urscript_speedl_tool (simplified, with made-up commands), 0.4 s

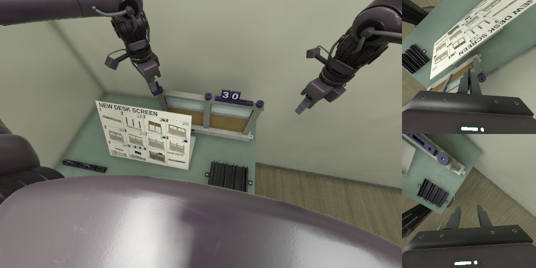R 351 413 326, 1 100 0, 87 0 50, 38. L -180 417 424, 0 100 0, -62 0 78, 5. Base. Camera 771, 0 88 48, 100 0 0

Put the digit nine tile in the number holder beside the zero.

right: speedl(in_tool([0.007, -0.007, -0.002, 0.00, 0.00, 0.00]), a=5)
right: rq_move(167)
left: speedl(in_tool([0.005, 0.008, 0.002, 0.01, 0.00, 0.01]), a=5)
left: rq_move(255)
set_base([0.000, -0.036, 0.001])
